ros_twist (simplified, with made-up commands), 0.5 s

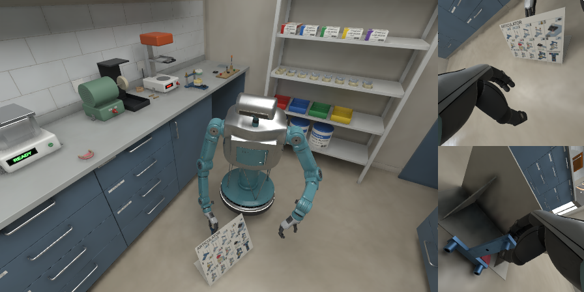R 421 -215 177, 30 0 -96, 63 76 19, 24, tips 15 26 124, 24 65 125, 6 65 125. L 518 270 432, 6 29 -96, -40 89 24, 60, tips 15 -9 124, 24 -84 126, 6 -84 126. Base. Camera 1308 -9 1580, -80 -15 -58, -19 98 1

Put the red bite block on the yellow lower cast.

right_twist: {linear: {x: 0.026, y: 0.034, z: 0.002}, angular: {x: 0.00, y: 0.00, z: 0.00}}
right_gripper: {position: 0.009}
right_thumb: {thumb_x: 0.000, thumb_y: 0.000, thumb_z: 0.000}
right_index: {index_x: 0.000, index_y: 0.000, index_z: 0.000}
right_middle: {middle_x: 0.000, middle_y: 0.000, middle_z: 0.000}
left_twist: {linear: {x: 0.000, y: 0.000, z: 0.000}, angular: {x: 0.00, y: 0.00, z: 0.00}}
left_gripper: {position: 0.060}
left_thumb: {thumb_x: 0.000, thumb_y: 0.000, thumb_z: 0.000}
left_index: {index_x: 0.000, index_y: 0.000, index_z: 0.000}
left_middle: {middle_x: 0.000, middle_y: 0.000, middle_z: 0.000}
cmd_vel: {linear: {x: 0.000, y: 0.000}, angular: {z: 0.000}}
